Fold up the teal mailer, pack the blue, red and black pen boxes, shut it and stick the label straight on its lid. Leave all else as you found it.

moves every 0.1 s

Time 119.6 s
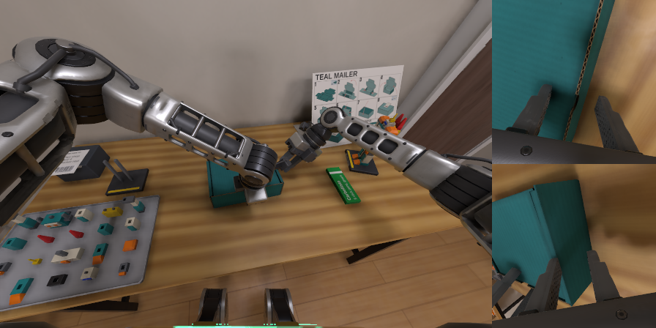C547 R528608345442580487578559519032e596559290 L500608323492594534521535409052e441522310 E500548

R501493500 L500489501
R501476500e505486502 L500477501
R499461501e506481503 L499471501
R500462500e505483503 L500473500
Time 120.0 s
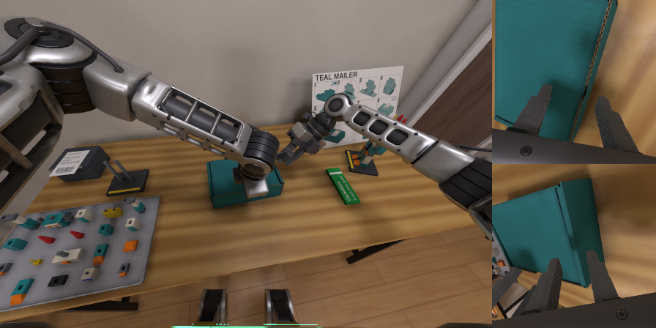C547 R528597345444582487579558519030e597555291 L500599323492594534521535409052e439518309 E500548

R501478500 L500485500
R500492500 L500495500
R500499500
hold
hold
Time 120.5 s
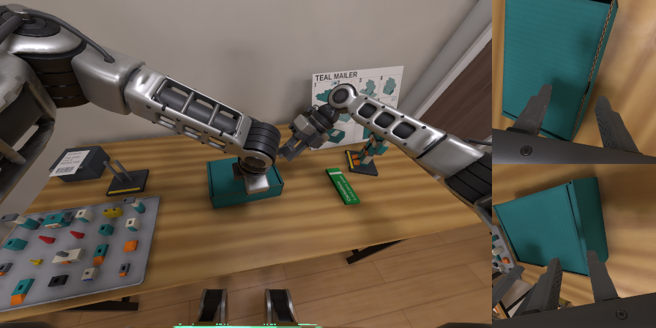C547 R528594345444582487580558519030e598553291 L500596323492594534521535409052e439515309 E500548

hold
B499500504
B498500517
R499500500 B496500535
R498500500 L499501500 B494500550
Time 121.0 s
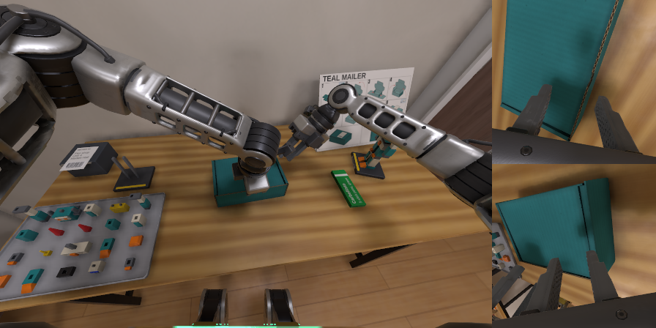C547 R528594345444582487579558519030e596553293 L500597323492594534521535409052e437515307 E500548

R498500500 B492499559
L499500500 B492499560
B493500555
L500500500 B495500543
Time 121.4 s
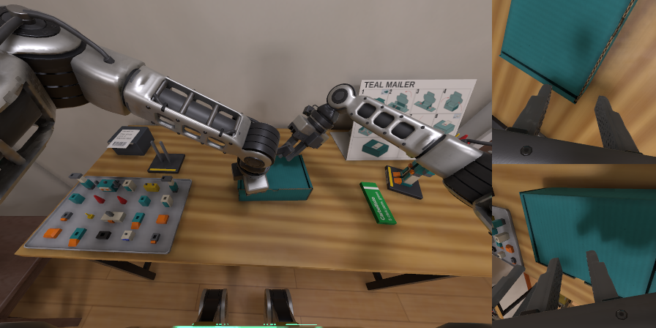C547 R528594345444582487580558519030e596553293 L500597323492594534521535409052e437516307 E500548

B497500527
hold
R502501500 L502500500
hold
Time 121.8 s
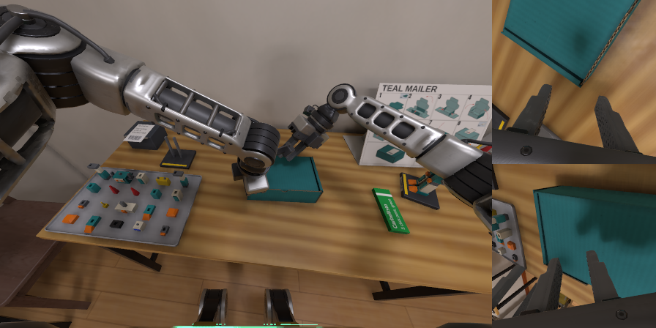C547 R528594345444582487580557519030e598553291 L500597323492594534521535409052e439516309 E500548

hold
hold
R508499501503498499470 L489493506502501500488
R517498503505496497500 L476486513505503500500
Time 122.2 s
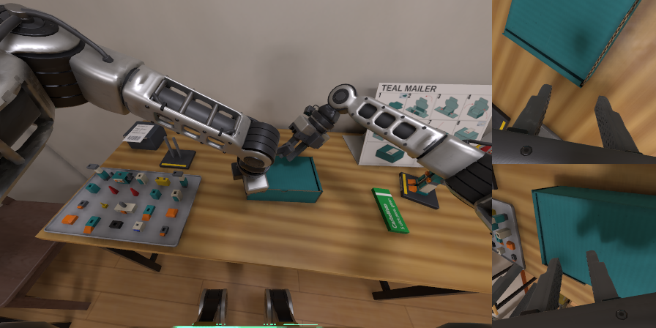C547 R530594345445582488580557521027e598553291 L498595324492593535521536409042e437515308 E500548

R524496505507494496500 L464481519508504500500
R529496505509492496500 L457479522509504501500
R532496505510492496500 L453480522510504501500e454484482
R532496506510492495500 L450485520510505501500e452488478
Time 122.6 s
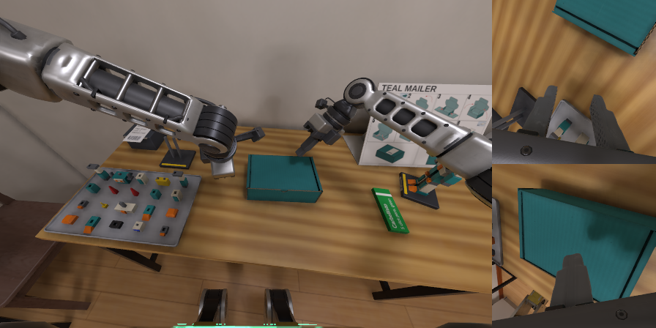C547 R542592347451587493580548536000e603550288 L480587333494588548515548414040e418508303 E500548

R532495506510492495500 L448490519509505501500
R530496506510492495500 L448493518509504501500
R524497504508494496500 L448496516510504501500e450513467
R518497503505496498500 L448497515510505500500e448522460
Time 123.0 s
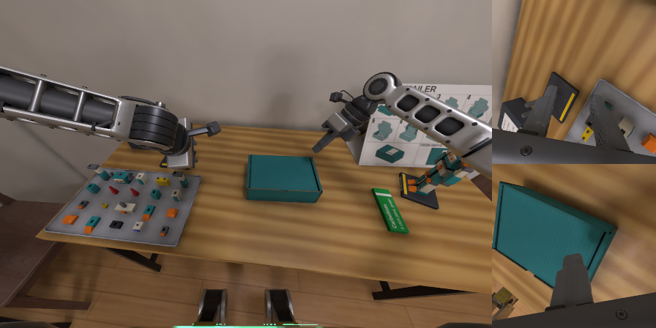C547 R555590350457590501578537551000e608548284 L457583341497580560508560421040e395509290 E500548

R509498502503498499500 L447498516510505500500e451528455
L447498516510504501500e457530452
L446498516510504501500e466526451
L446498517510504501500
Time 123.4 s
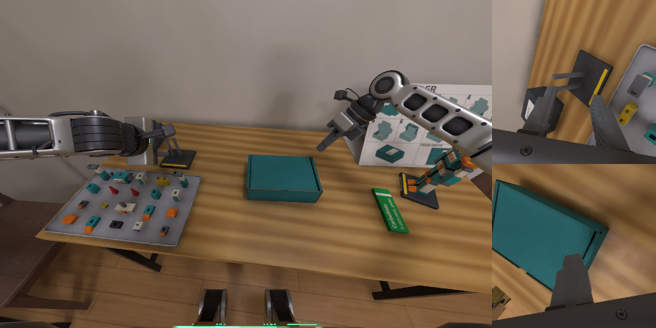C547 R557590350458591503577534554000e609547283 L437583347501571570503570429040e377522269 E500548

L447499518510504501500
L449500520510504501500
L450502522509505500500
L450504524509505500500
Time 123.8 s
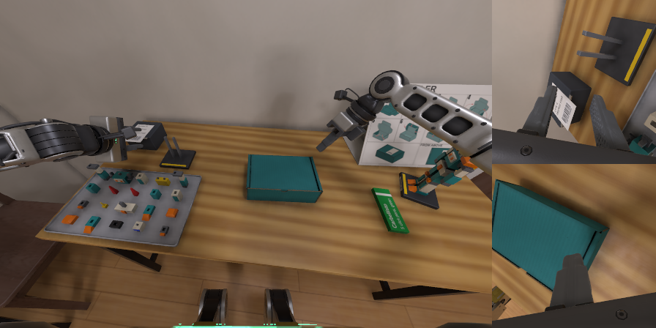C547 R557590350458591502577535554000e609547283 L411582357507558581497581442040e371527254 E500548

L451507525507503500500
L454512524
L459521522501500500500
L465529518
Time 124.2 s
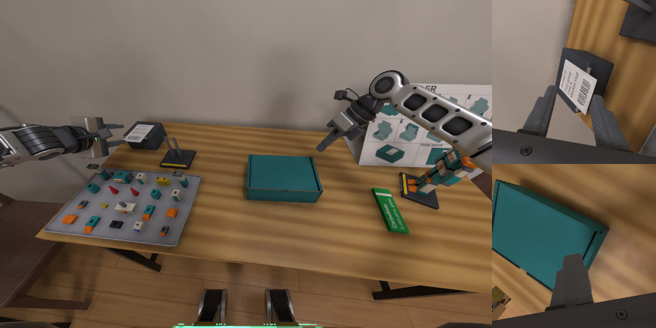C547 R557590350458591502577534554000e609547283 L390588367509553584495585447040e372528257 E500548

L476529511
L488522505
L496511502
L499503500
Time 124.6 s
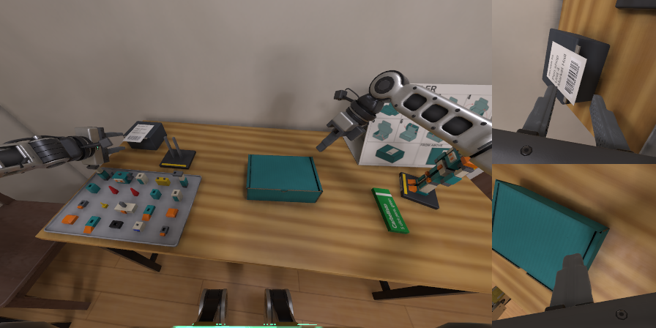C547 R557590350458591502577534554000e609547283 L383598370509553584495585447040e373532262 E500548

L500500500
hold
L500501502
L501505508
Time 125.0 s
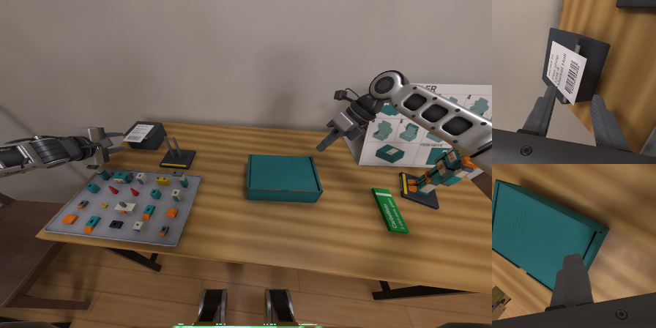C547 R557590350458591502577534554000e609547283 L383598371509553584495585447040e374533262 E500548

L502509515500501500500
L503510518
L502510518
L502509519
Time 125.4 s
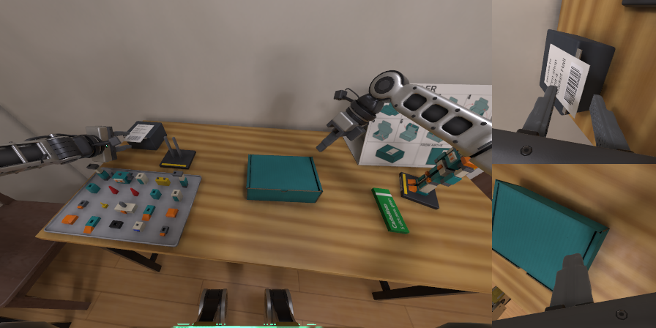C547 R557590350458591502577534554000e609547283 L384602378509553584494585447040e377535270 E500548

L502508518
L502504511
L500501504500500500460
hold
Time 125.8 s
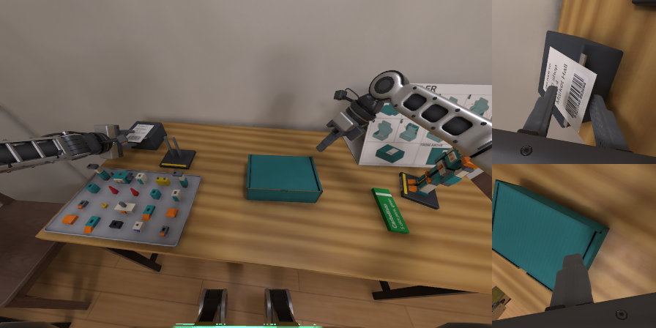C547 R557590350458591502577534554000e609547283 L385605383510553584495585447027e381537276 E500548

hold
hold
hold
hold
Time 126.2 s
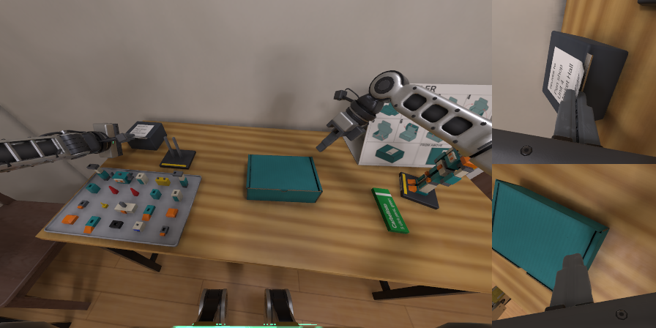C547 R557590350458591503577534554000e609547283 L384603384510552585495586448000e381537276 E500548

hold
hold
hold
Le500504499
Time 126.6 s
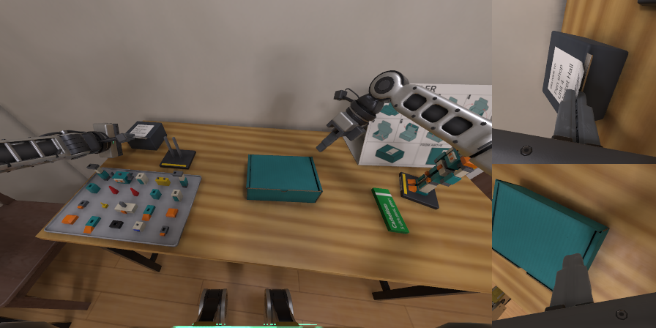C547 R557590350458591502577535554000e609547283 L384603384510552585495586448000e381537276 E500548

hold
hold
hold
hold
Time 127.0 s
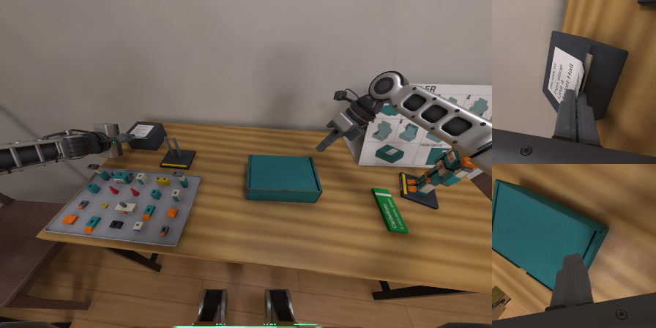C547 R557590350458591503577534554000e609547283 L384603384510552585495586449000e380538275 E500548

Le500502498
hold
hold
hold
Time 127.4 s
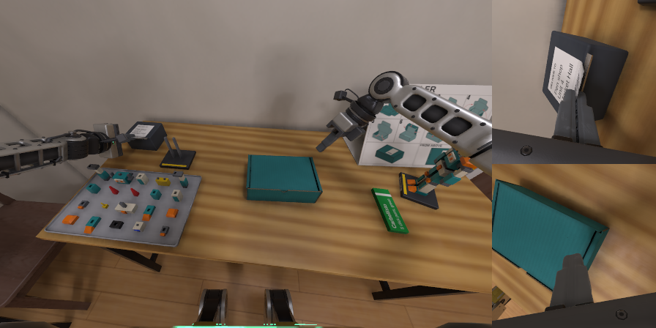C547 R557590350458591502577534554000e609547283 L384603384510552585495586449000e380539274 E500548

Le500502499
hold
hold
Le500501500
